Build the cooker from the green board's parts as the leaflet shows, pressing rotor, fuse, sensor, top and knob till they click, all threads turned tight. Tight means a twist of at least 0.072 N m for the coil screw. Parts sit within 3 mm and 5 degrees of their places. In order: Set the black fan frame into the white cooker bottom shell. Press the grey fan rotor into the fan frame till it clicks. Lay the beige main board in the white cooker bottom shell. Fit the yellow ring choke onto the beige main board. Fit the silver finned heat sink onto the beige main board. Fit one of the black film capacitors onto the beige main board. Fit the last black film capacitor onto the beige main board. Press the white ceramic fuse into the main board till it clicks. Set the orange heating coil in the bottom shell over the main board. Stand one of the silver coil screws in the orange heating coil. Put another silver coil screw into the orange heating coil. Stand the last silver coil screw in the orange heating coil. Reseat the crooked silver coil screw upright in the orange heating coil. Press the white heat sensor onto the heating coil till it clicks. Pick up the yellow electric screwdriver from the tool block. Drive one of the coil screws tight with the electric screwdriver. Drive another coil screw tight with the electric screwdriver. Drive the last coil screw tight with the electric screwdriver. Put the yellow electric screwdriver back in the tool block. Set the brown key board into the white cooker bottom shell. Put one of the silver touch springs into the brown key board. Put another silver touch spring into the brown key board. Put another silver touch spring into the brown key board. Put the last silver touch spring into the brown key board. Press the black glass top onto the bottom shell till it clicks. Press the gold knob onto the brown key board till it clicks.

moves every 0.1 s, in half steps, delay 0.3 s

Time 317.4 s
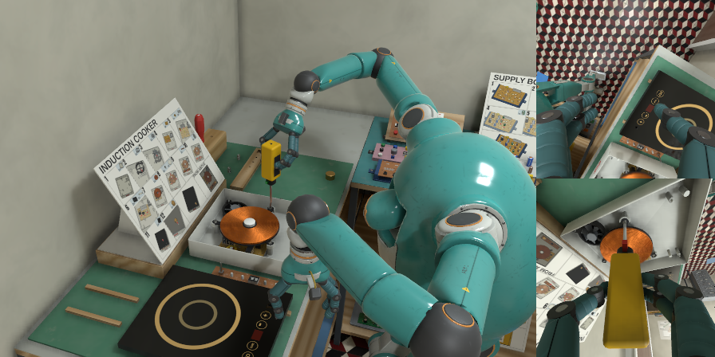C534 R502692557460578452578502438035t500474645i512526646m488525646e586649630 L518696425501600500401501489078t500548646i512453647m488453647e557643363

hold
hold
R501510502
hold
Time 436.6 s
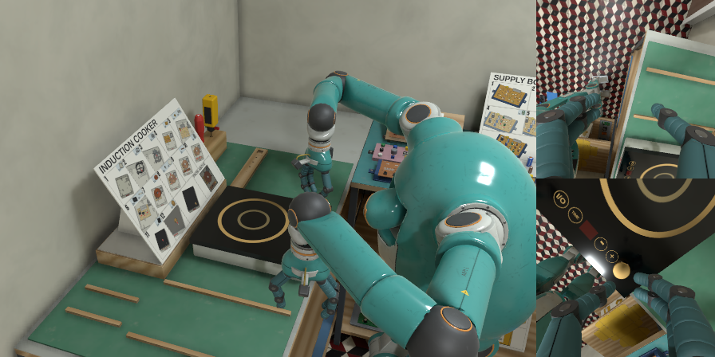C534 R534709547500600499444501583038t500470646i512525647m488525646e559659620 L518695428500600503402499518070t500544646i512457647m488457647e557644363

R510486524
R504494514
hold
hold
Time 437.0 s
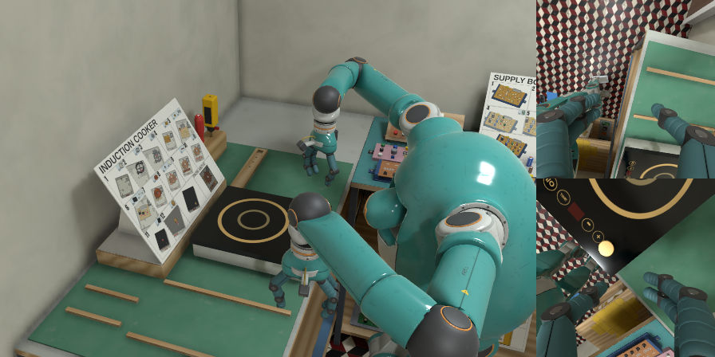C534 R537703557500600499444500583049t500466645i512533647m488533647e570653626 L518695428500600503402499518070t500544646i512457647m488457647e557644363

hold
R500500500
hold
hold
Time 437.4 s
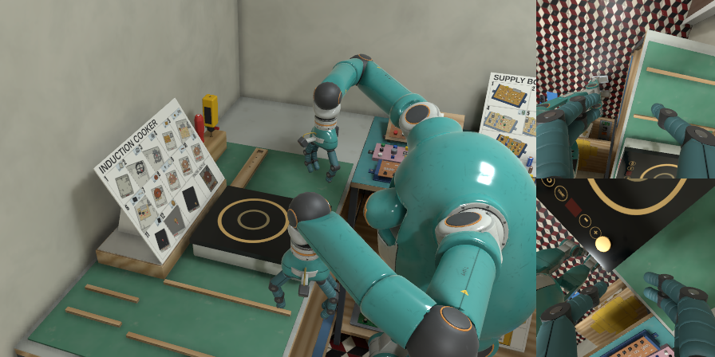C534 R538702559500600500444500583050t500466645i512533647m488533647e571653626 L518695428500600503402499518070t500544646i512457647m488457647e557644363

hold
hold
hold
hold
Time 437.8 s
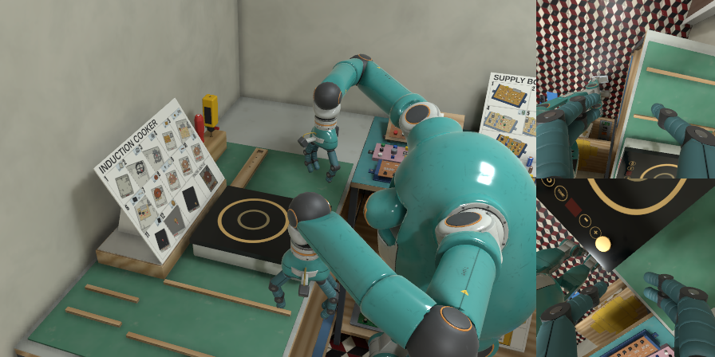C534 R538702559500600500444500583050t500466645i512533647m488533647e571653626 L518695428500600503402499518070t500544646i512457647m488457647e557644363

hold
hold
hold
hold
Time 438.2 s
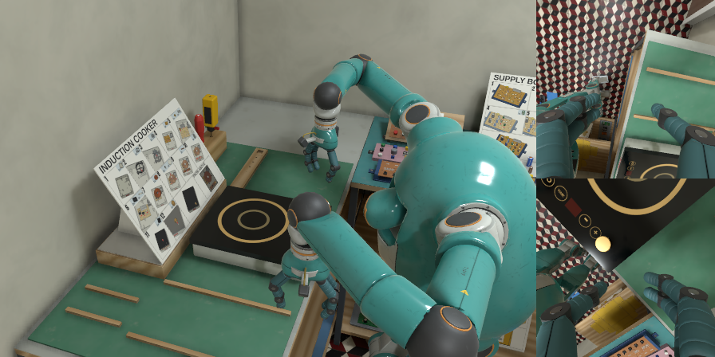C534 R538702559500600500444500583050t500466645i512533647m488533647e571653626 L518695428500600503402499518070t500544646i512457647m488457647e557644363

done
